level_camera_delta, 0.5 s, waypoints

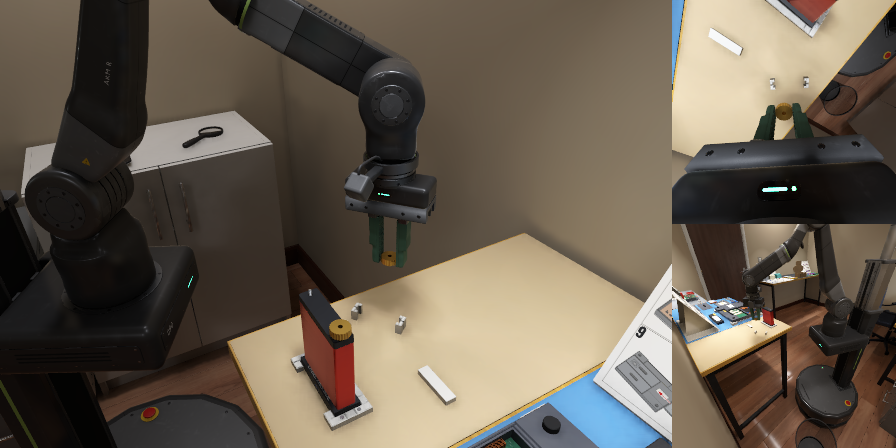R 61 384 565, 1 100 0, -90 1 43, 24. Base. Camera 504, -2 51 86, 100 4 0

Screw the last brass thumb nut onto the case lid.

R429455441499378501477 B500500500
